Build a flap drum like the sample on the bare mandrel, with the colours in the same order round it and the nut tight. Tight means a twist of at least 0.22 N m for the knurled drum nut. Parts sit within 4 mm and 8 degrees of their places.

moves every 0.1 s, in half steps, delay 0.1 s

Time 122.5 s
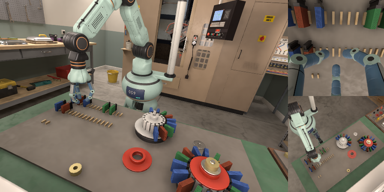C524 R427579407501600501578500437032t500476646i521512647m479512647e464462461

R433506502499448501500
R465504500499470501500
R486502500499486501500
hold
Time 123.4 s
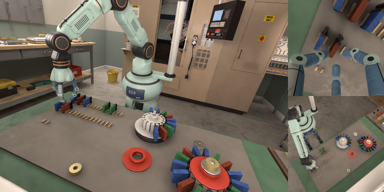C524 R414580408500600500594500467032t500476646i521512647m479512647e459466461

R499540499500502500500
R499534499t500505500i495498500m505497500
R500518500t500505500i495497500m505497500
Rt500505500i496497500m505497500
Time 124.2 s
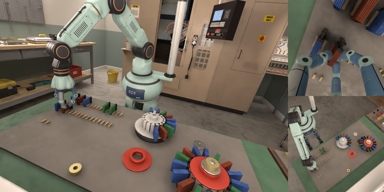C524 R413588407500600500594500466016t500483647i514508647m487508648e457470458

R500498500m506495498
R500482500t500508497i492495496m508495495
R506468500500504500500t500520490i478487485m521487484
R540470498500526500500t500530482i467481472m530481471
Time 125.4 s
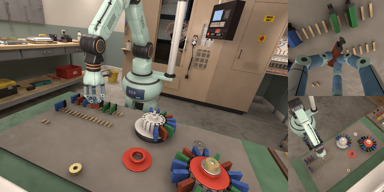C524 R452578404500600502531502405005t500484646i506506644m496506644e477456462

R611482492502578496500
R612484493500578497500
R612482491501578499500
R615482491501578499500
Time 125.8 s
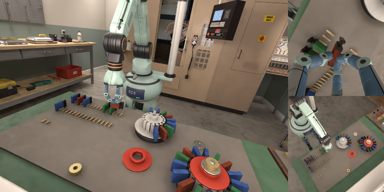C524 R479574402502600502468502405005t500484646i506506644m496506644e489452464

R612482491500578497500
R601484493500572497500
R588486494500562497500
R558490495500542497500
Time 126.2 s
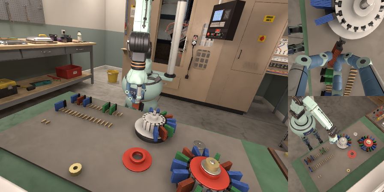C524 R500570401503600501427503432005t500484646i506506644m496506644e496450465

R534494495500524497500
R514498498500512497500
hold
hold
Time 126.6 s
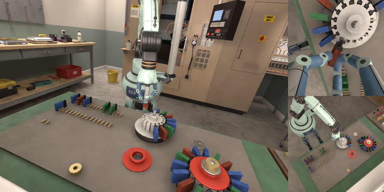C524 R509569400505600500414504450005t500484646i506506644m496506644e499450466

hold
R497504503496506498500
R494508505494514497500
R496508504
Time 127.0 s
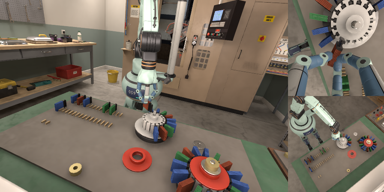C524 R508569400505600499413504451005t500484646i506506644m496506644e498450466

R499508501499504499500
R500512500500502500500
R500514500
R500510500
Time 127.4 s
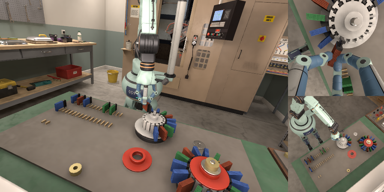C524 R508572401506600497410504456005t500484646i506506644m496506644e498450465

hold
hold
hold
R500514500
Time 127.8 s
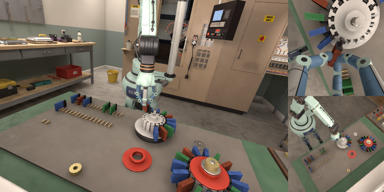C524 R508573401506600497410504456005t500484646i506506644m496506644e498450465

R500528500497502500500
R500534500
R500530500500502500500t500522487i477485481m524483479
R500524500500502500500t500508496i492494495m509494494
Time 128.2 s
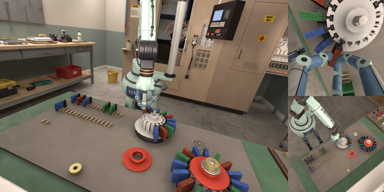C524 R508578401506600496410504457005t500484645i506506644m496506644e498452463

R500514500t500499500i501500500m499500500
Rt500497500i503502500m498501500
R499502499t500496500i504502500m497502500
hold
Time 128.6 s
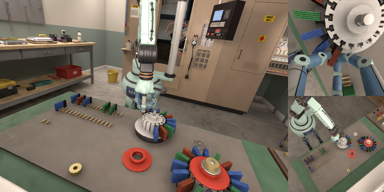C524 R508581401506600496410504457011t500480646i509507644m494508645e498454461

Rm498501500
Rt500501500i503501501m493503500
Ri505502501m492502501
R500496500i505502502m492502501
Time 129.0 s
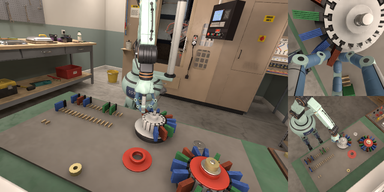C524 R508581401506600496410504458016t500480646i512508644m490510645e498454461

R500474500i504501501
R496452501500494500500t500496501i506502502m494502501
R480454508500464500500i505502501m495502501
R459470514501430501500
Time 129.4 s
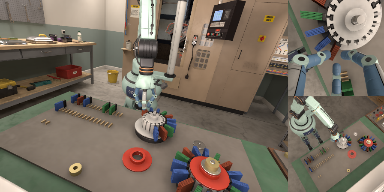C524 R507574401506600496412504453026t500479646i517510646m482511646e498451464

R446490518503408503500t500498500i502501500
R441506519500398503500
R443514521500398503500m499500500
R440514521500394503500i501500500
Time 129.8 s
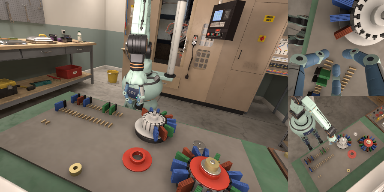C524 R495573405506600500462502408031t500476647i520512646m480513647e494449467

R443514521498396504500
R443516521497396503500
R443516521497394503500
R440516521497394503500
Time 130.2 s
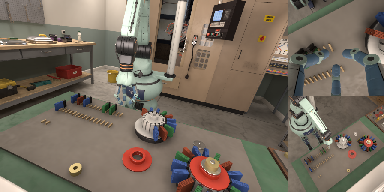C524 R481577410502600502547501412032t500476647i521512647m479512647e489450467

R443514521497400503500
R447512520497406500500
R461508514497430500500
R477506508499458501500
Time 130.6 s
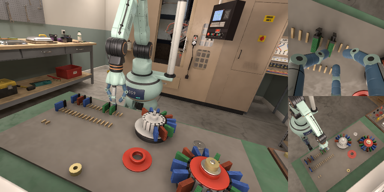C524 R471579414501600500589499454032t500476647i521512647m479512647e485450467

R490502504500480503500
hold
R500500500500500500500
hold
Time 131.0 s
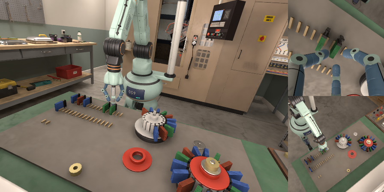C524 R469580415500600500594500467032t500476647i521512647m479512647e484450468

hold
R501520499
R503538497t500505500i496498500m505497500
R503542497
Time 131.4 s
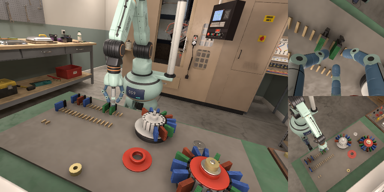C524 R469583415500600500594500466032t500476647i521512647m479512647e484451467

R502532496t500505500i496498500
R501518499t500505500i495498500m505497500
Rt500505500i496498500m505497500
Rt500505500i496498500m505497500
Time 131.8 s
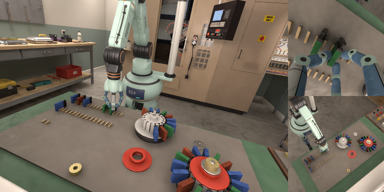C524 R469588414500600500594500466020t500482647i516509647m485509647e483455462

Rt500500499i495497500m501499500
Rt500499499m500499499
Ri495496499
R500498500t500502500i498498499m503498499
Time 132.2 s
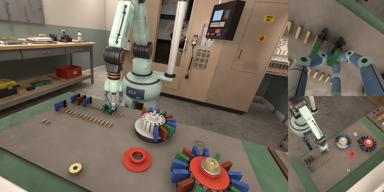C524 R469588414500600500594500466016t500482647i512508647m487508647e483455462

R500482500t500514494i486491491m517490491
R503468497500506500500t500525486i474484479m529483479
R523464487501538501500t500532479i467479469m533479469
R545470474501574501500t500531479i471480471
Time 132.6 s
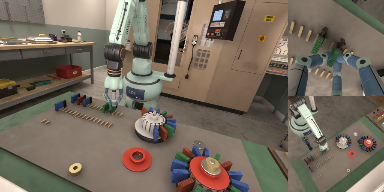C524 R470584414500600500592500461006t500484646i506506644m495506644e484453464

R558472468503592500500t500530481i471480471m528480472
R559470466503598500500t500529481
R560470465503602500500
R560470465503600497500
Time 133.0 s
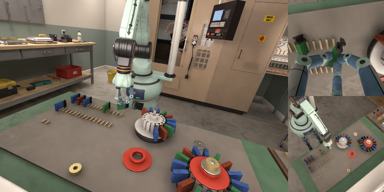C524 R482577407500600502547502412005t500485646i505506644m495506644e489451465

R560470465503602497500
R559472466501600499500
R558474468500596497500
R553480469500588497500
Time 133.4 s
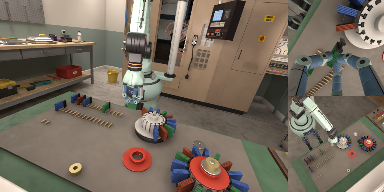C524 R495571399503600502475503403005t500485646i505506644m495506644e494452464

R539488477500564497500
R522498488500536497500
R510500496500518497500
hold
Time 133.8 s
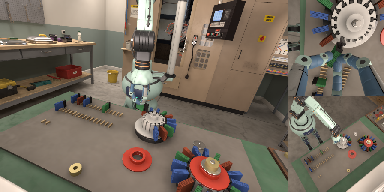C524 R503569395505600501438504421005t500485646i505506644m495506644e496452463

R500500500500500500500
hold
hold
R500504500500500503500
R500508500503500506500
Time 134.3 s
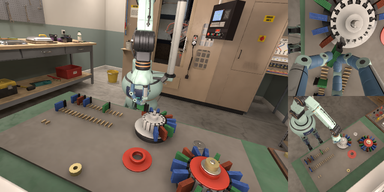C524 R503569395505600501438504422005t500485646i505506644m495506644e496452463

R500508500
R499506499
R500510500
R500514500
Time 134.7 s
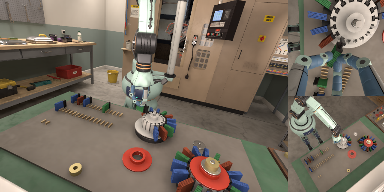C524 R503571395503600502438503422005t500485646i505506644m495506644e497453461

R500512500
hold
hold
hold
R500512500500502500500
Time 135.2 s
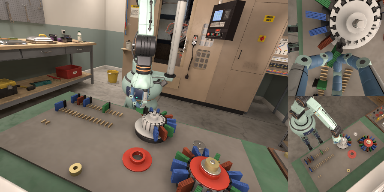C524 R503573395503600502438503422005t500485646i505506644m495506644e497454460

R500526500499502499500
R500534500499502499500
R500532500t500523487i477484480m522484481
R500524500500502500500t500508497i491494495m508494495
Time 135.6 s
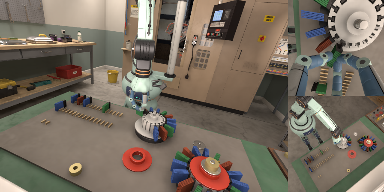C524 R503578395504600501437503423005t500485646i505506644m495506644e497457457

R499514501t500499500i501500500m499500500
Rt500497500i503502500m497501500
R499502499t500496499i503502499m497502499
hold
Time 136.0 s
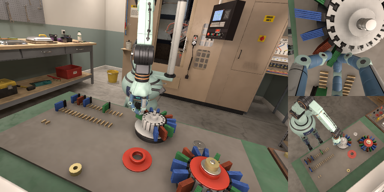C524 R503581395504600501436503423011t500481646i508508645m493508644e497458456

Ri502501500m498501500
Rt500500501i505502501m495502501
Rt500501501i506502502m493502502
R500496500i506501502m493501502
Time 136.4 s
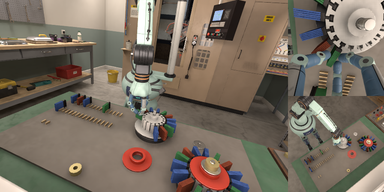C524 R502581395504600501436503423015t500479646i510509644m491509644e497458456

R500474500
R496454501500496500500t500496500i506502501m494502501
R474450513500478500500m495502501
R447460525500458500500i505502500
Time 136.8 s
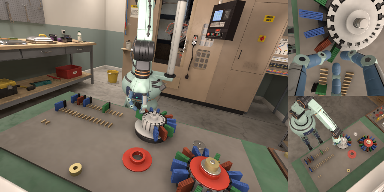C524 R502576395504600501437503422023t500480647i516510646m484510646e497455459

R420480537500438500500m497501501
R400502545499424501500
R394512548499416501500
R394512548500416503500
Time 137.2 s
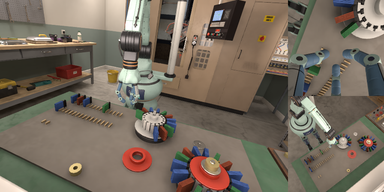C524 R483572404502600502482502402032t500476646i521512646m479512647e489450467

R394512548499416501500
R394512551499416501500
R392512549499418501500
R392514549499416501500
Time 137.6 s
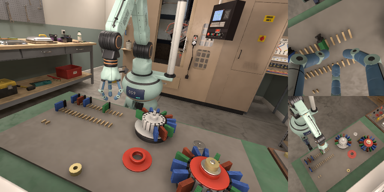C524 R463574413501600501536501407032t500476646i521512646m479512647e483449470

R395514546499418501500
R397514548499418501500
R415514539499434501500
R436516528499450501500
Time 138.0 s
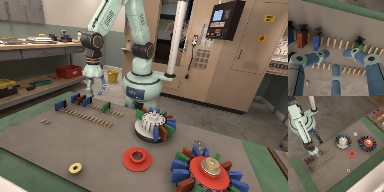C524 R440577424501600500584500446032t500476646i521512646m479512647e474450472

R464516514499472501500
R489514505
R501508501501498501500
hold
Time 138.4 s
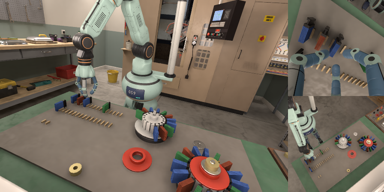C524 R431580428501600499594499467032t500476646i521512646m479512647e469452472

hold
hold
R499518499500502500500
R499536499t500505500i497498501m505497500
